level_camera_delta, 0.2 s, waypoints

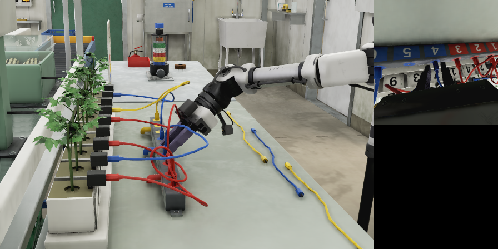R -37 370 1054, -68 65 -35, 46 0 -89, 25. Base. Camera 432, 0 29 96, 100 -2 0

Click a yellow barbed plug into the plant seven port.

R511483505500500500500 B500500500
